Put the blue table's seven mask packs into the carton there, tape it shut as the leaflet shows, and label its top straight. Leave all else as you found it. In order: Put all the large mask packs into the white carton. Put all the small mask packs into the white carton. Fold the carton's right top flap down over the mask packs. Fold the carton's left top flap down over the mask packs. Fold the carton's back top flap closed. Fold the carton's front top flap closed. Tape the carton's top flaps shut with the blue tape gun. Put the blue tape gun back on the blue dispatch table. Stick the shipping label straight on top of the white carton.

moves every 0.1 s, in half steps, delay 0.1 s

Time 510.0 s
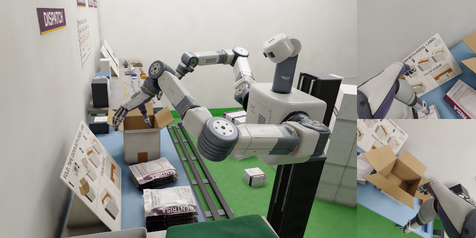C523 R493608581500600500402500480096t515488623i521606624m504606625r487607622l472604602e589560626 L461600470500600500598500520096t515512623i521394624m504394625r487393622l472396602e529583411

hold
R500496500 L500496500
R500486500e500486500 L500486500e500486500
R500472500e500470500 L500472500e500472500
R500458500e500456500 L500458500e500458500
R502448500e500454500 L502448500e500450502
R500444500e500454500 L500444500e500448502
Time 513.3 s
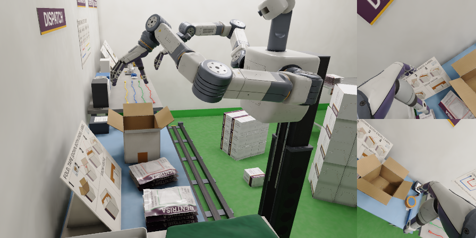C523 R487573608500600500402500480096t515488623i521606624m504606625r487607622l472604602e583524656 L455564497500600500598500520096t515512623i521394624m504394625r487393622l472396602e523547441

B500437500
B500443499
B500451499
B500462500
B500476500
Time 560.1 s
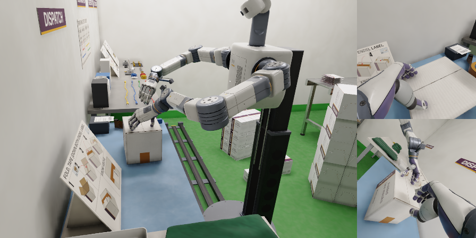C523 R460621600470583454492449414025t515527625i521566626m504567626r487568622l472570609e538566685 L461630538484590540598509519080t515501624i521407625m504406625r487406621l472405607e530579449

R463520614464540500500t500496500i500504500m500503500r500504500l500503500 Lr497504501
R463520612464540500500r500503500
R467520604464540500500t500496500i500503500m500503500r500503500l500503500 Lt499495501
R472522587464540498500 Lt499494501
R481524565466540492500i500502500m500502500r500502500l500502500
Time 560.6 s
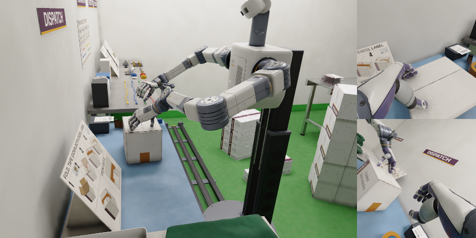C523 R452624626453567443467427441034t515522625i521572626m504572626r487572622l473574609e545567688 L461630538484590541598509519079t515501624i521407625m504406625r487406622l472405607e530579449

R492530540465542484500
R499532518467542480500t500499500i500501500m500501500l500501500 Lt500494500
R504534506467540478500i500501500l500501500
R504534504467540478500t500498500i500501500m500501500r500501500l500501500 Lt500493500
R506534504467540478500l500501500e496504498
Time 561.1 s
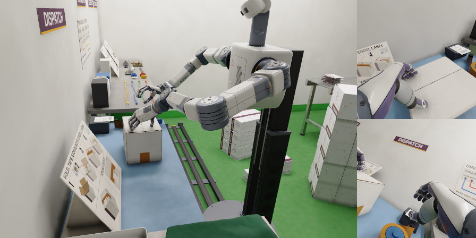C523 R451631635442558443442422479038t515520625i521574626m504573626r487574622l473576609e548569688 L460630538484590540598509519078t515499624i521407625m504406625r487406622l472405607e530579450

R504534504467540478500i500501500m500501500r500501500l500501500e498506498
R504534504467540478500e498508498 Lt498496501
R506536504467540476500t500499500i500501500m500502500r500501500l500501500 Lt498497501
R504532504467540478500
R504534504469540475500t500499500i500501500r500501500l500502500
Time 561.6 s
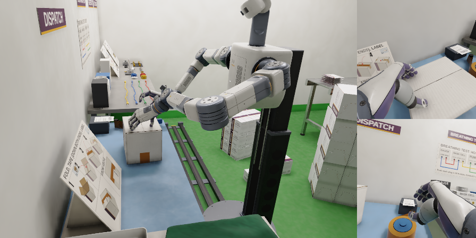C523 R453638636434555448428435523041t515519625i521575626m504575626r487575622l473577609e547572688 L460630538484590540598509519076t516498625i521407625m504406625r487406622l472405607e530579450

R504534504469540477500 Lt498498500
R506534504467542478500t501499500i500501500r500501500
R506534504467542478500
R506534504469540475500t500498500i500501500m500501500r500502500l500501500 Lt497499500
R504534504469540475500
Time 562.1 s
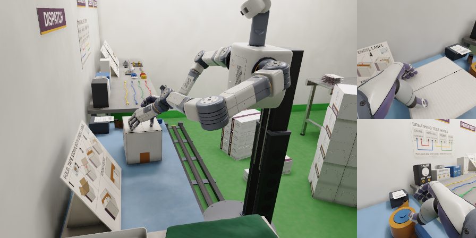C523 R455646637428554457433460563043t515518625i521576626m504576626r487577622l473579609e545576686 L460630538484590540598509519077t516498625i521407625m504406625r487406622l472405607e530579450

R504532504469540477500i500501500m500502500 Lr498503500
R504532502467540478500i500501500
R504526502473532481500 Lt497499499
Lt497500499
R498504500
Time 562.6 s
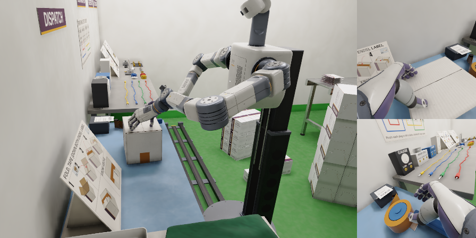C523 R456653639426558465451490587046t515516625i521577626m504578626r487578622l473580609e542580684 L460630538484590541598508520077t516499624i521407625m504406625r488406621l472405607e530579450

Lr497503501
Lt496499500
Lt496500500
hold
R496502500 Lr497503501
R494504500
Lr497502502
Lt495500501
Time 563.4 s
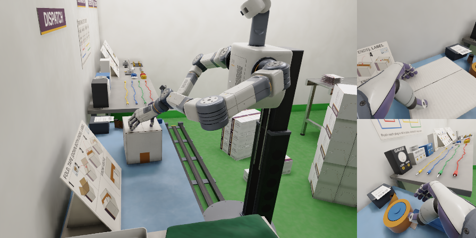C523 R456654639426558465451490587046t515516625i521577626m504578626r487578622l473580609e542580684 L460630538484590540598509520077t516499624i521407625m504406625r488407621l472405607e530579450

hold
Lt495501500
R496506500
R496536500500502498500 Lr497502500
R496564500e481534481
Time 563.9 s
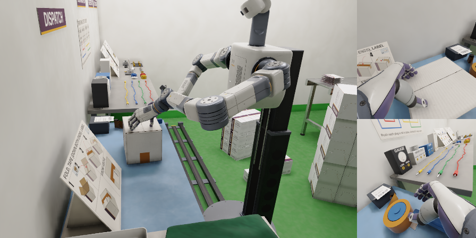C523 R456655639426558466452490587046t515516625i521577626m504578626r487578622l473580609e542581683 L460630538483590540598509520077t515499625i521407625m504406625r487407622l472405607e530579450

R496568498 Lt495502499r497501500
R494546500
R498534500
R500528500 Lt495502499
R498518498
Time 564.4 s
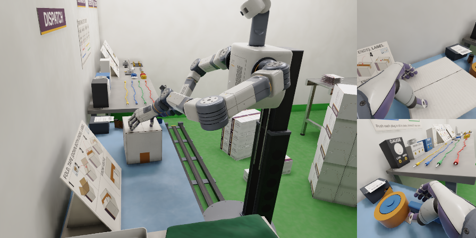C523 R455667639426558466452491587046t515516625i521577626m504578626r487578622l473580609e539588680 L460630538484590540598509520077t515499625i521407625m504406625r487407622l472405607e530579450

hold
hold
R498502500t500506500i500495500m500494500r500495500l500495500 Lr498500500
hold
Rt500506500i500494500m500494500r500494500l500495500
Rt500505500i500494500m500494500r500494500l500495500 Lt495503499
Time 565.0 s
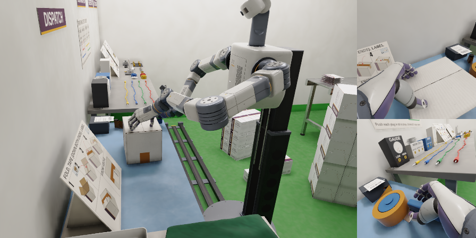C523 R455668639426558466452491587036t515521625i521573626m504573626r487573622l473575609e539589679 L460630538484590541598509520077t515499624i521407625m504406625r487406621l472405607e530579450

Rt500505500i500494500m500494500r500494500l500495500
Rt500505500i500494500m500494500r500494500l500495500
Rt500506500i500494500m500494500r500494500l499495500 Lt495503500
Rt500506500i500494500m500494500r500494500l499495500 Lr498500501
Rt500506499i500499499m500494499r500494500l500495500
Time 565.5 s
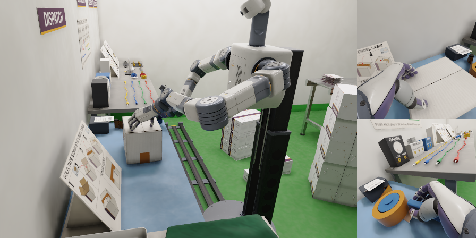C523 R455668639426558466452491587021t515528625i521565626m504563626r487564622l472567609e539589679 L460630538484590541598508520077t515499624i521407625m504406625r487407621l472405607e530579450

Rt500500499i500500499r500494500l500495500
R498502498500500500500t501513496i500491497m500496498r500495500l500493500
Rt502525492i499484496m500494497
Rt503534486i499481494m501492496r501495498 Lt495504499
Rr501494498 Lr497499501
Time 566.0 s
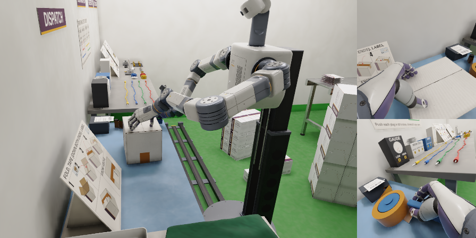C523 R455668639426558466452490587017t515530625i521563626m504561625r487558622l472559609e539589679 L460630538484590541598508520077t515499625i521407625m504406625r488407622l472405607e530579450

hold
Rt503531487 Lt494504499
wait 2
R506482502
R514464503 Lr498498500
R516450505
R512448503502498502500 Lt495504498
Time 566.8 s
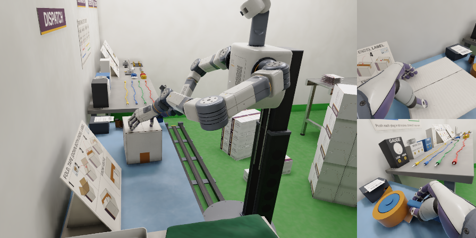C523 R458664640426559466452490587016t515530625i521563626m505561625r488557622l472558609e541585682 L460630538484590540598509520078t515499625i521407625m504406625r487407622l472405607e530579450

R506448506514486503500
R498448508526472505500
R490448510534464504500 Lt495504499
R488448511536462504500
R488446511536462504500
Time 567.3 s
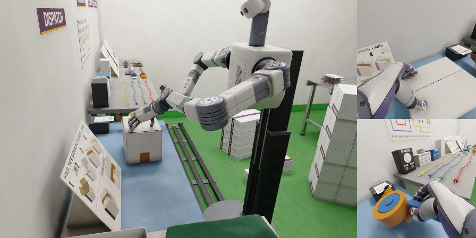C523 R458652642432564465438474574016t515530625i521563626m505561625r487557622l472558609e546574687 L460630538484590540598509520078t515500624i521407625m504406625r488406621l472405607e530579450

R488448509536462504500 Lr497498501
R486450509536462504500 Lt495504500
R484452507534462504500
R484456505534462504500 Lt495503500r497497500
R486460501534462506500 Lt496503499
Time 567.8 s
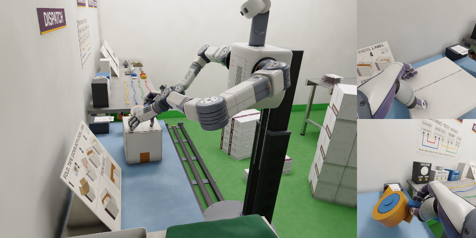C523 R456640644442574466420454538016t515530625i521563626m505561625r488557622l472558609e552563690 L460630538484590540598509520078t514500625i521407625m504406625r487407622l472405607e530579450

R484464499533464510500
R484466497527462515500
R484474495519462521500
R482476495511460527500r501494497
R482484493508460532500
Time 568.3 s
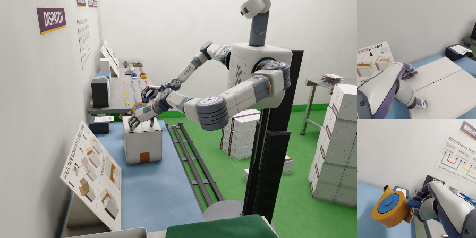C523 R453632644443575466420440499016t515530625i521563626m505561625r488557622l472558609e554561691 L460630538484590540598509520078t515500624i521407625m504406625r487406622l472405607e530579450

R481486489506458534500
R483492485506456532500 Lr498497500
R481492483506456532500
R481494483508456532500 Lt497503499
R479494483508458532500
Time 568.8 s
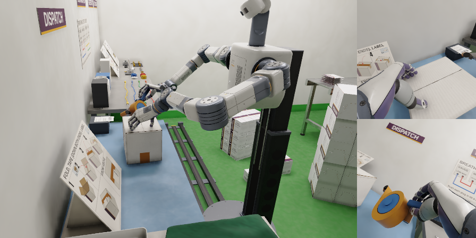C523 R448629640440562449445422470016t515530625i521562626m505561625r488557622l472558609e548568688 L460630538484590540598508520078t515499624i521407625m504406625r488406621l472405607e530579450

R479496483508458532500e449540474
R479496483506458532500e442540469 Lt497503500
R477494483506458532500
R477496483508458532500 Lt497502500
R477496483507458530500
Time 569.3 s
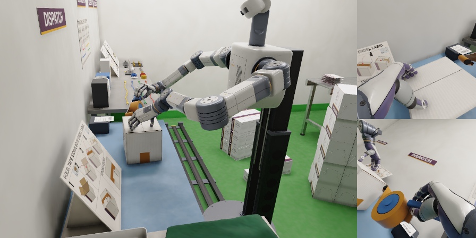C523 R444627636446551433482415450016t515530625i521562626m505561625r488557622l472558609e534578681 L460630538484590540598508520078t515500624i521407625m504406625r488406621l472405607e530579450

R477494483507458530500
R475494485505460530500
R475494485505462530500
R483496487503474520500
hold
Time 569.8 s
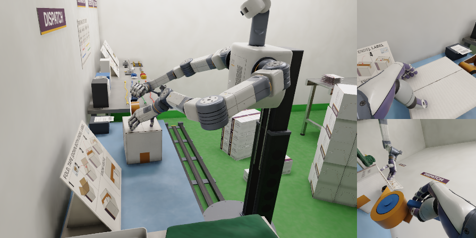C523 R439626632460544420522419445016t515530625i521562626m505561625r488558622l472558609e516587663 L460630538484590540598508520078t515499624i521407625m504406625r488406621l472405607e530578450

Lr497497501
hold
Ri499483494m500493497r500493497
R498502494498500500500
R499512484 Lr497497500
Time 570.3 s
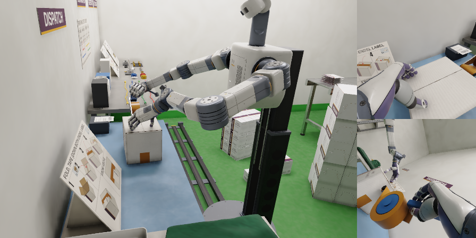C523 R439626631461543419524420445016t515530625i521563626m505561625r487558622l472558609e515588662 L460630538484590540598509520078t515499624i521407625m504406625r488406622l472405607e530579450

R503514476
R503504474
R503490478
R503484480
R503484480
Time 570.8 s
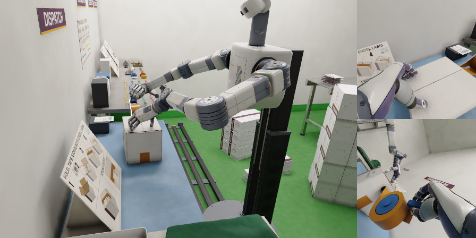C523 R440626626461543419525420445016t515530624i521562626m504561625r487558622l472558609e518586666 L460630538484590540598509520078t515499624i521407625m504406625r488406622l472405607e530579450

Rt504532487i500484494m500493497r502491496
R498496490496498498500l501498499 Lr497497500
hold
Lt498503500
Rt506533487i498486495m500494498l500499500
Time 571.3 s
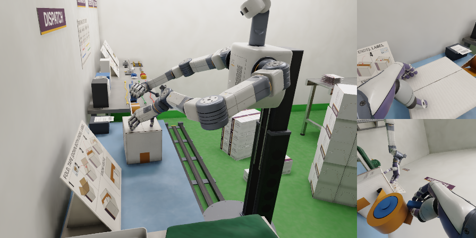C523 R440625625461544419524420445016t514529625i522561626m504560625r488559622l472558609e519585667 L460630538484590540598508520078t515499624i521407625m504406625r487406622l472405607e530578450

R502492492
R504484490
R503474488 Lt498503499
R502472490
R500470492l501497499
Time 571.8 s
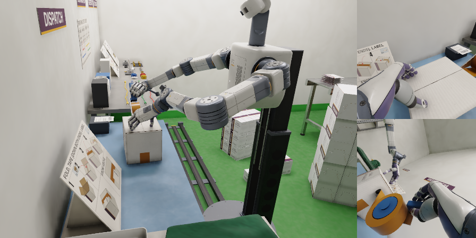C523 R441621624461544419525420445016t514530625i521561626m504561626r488559623l472559609e521582670 L460630538484590540598508520078t515499625i521407625m504406625r487406622l472405607e530578450

R500470492
R500468492
R500468492
R498464494504498502500
R496460496514500503500
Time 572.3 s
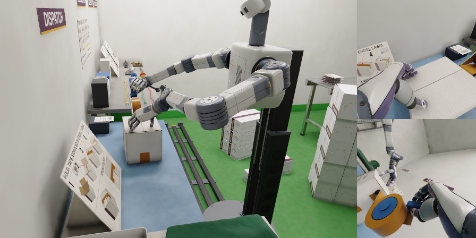C523 R441614624461544419525421444016t514529625i521561626m504560626r488559623l472559609e523578673 L460630538484590540598508520078t515500624i521407625m504406625r487406622l472405607e530578450

R498456496522500507500
R500456494526500507500 Lt498503500
R501456488526500507500e521454523
R501456482522500507500i499483494m500493497
R503456478520500505500 Lt498503499
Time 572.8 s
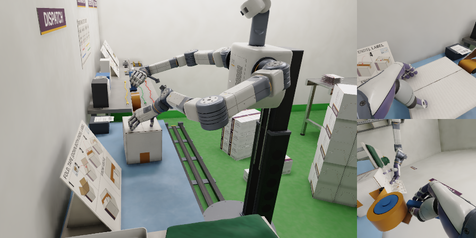C523 R442605622458558430529436429016t517531625i521563626m504561626r488557622l473557609e528567679 L460630538484590541598508520078t515499625i521407625m504406625r487406622l472405607e530579450

R505458478520500505500
R505460478522500505500
R505464474522500507500
R504468468522500507500
R506474462522500505500
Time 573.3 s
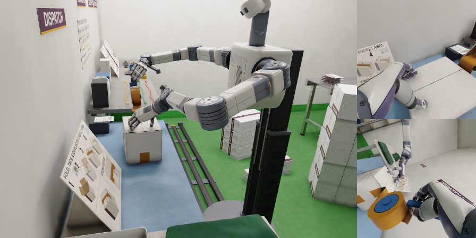C523 R443595617455568442532452418016t517531625i520563626m504560626r488557622l473556609e531562682 L460630538484590540598509520078t515500624i521407625m504406625r487406621l472405607e530579450

R508476460522500505500
R508478460522500505500t501531487i500482493r500494497
R508476460522500507500
R508476458522500507500
R510476457522500507500
